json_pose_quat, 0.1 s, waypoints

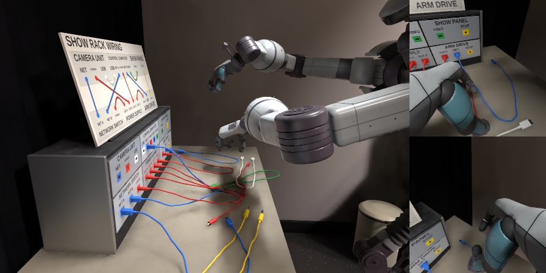R 778 -349 1133, 45 17 -88, 35 -94 0, 21, tips 24 29 134, 25 87 135, 9 54 93. L 688 -242 893, -4 -46 -89, -100 7 0, 47, tips 21 -12 153, 21 -104 154, 9 -54 93. Base. Camera 697 960 1275, 8 -96 -26, -100 -8 -1
{"right": {"position": [0.778, -0.349, 1.133], "rotation": [0.043, -0.953, -0.173, -0.245], "gripper": 0.021, "thumb": [0.024, 0.029, 0.134], "index": [0.025, 0.087, 0.135], "middle": [0.009, 0.054, 0.093]}, "left": {"position": [0.688, -0.242, 0.893], "rotation": [0.176, 0.662, -0.710, 0.162], "gripper": 0.047, "thumb": [0.021, -0.012, 0.153], "index": [0.021, -0.104, 0.154], "middle": [0.009, -0.054, 0.093]}, "base": [0.000, 0.000, 0.000]}

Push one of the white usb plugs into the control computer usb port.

{"right": {"position": [0.778, -0.348, 1.133], "rotation": [0.041, -0.953, -0.174, -0.245], "index": [0.025, 0.088, 0.135]}, "left": {"position": [0.644, -0.306, 0.867], "rotation": [0.174, 0.676, -0.697, 0.166], "middle": [0.009, -0.055, 0.092]}}
